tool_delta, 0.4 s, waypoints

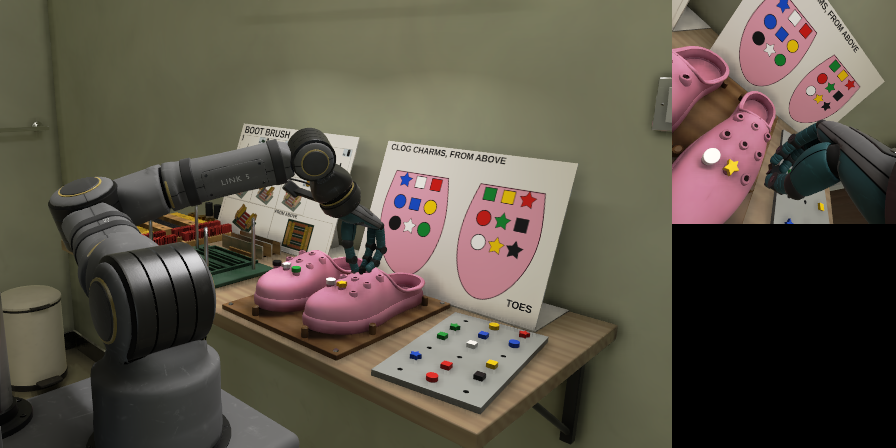R 50 304 950, 1 100 0, 84 0 54, 9, tips 13 27 105, 20 49 106, 5 49 105. Base. Camera 420, 1 24 97, 100 -3 0

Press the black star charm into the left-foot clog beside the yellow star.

R511494511501501504491t502511497i499495498m500496498 B500500500
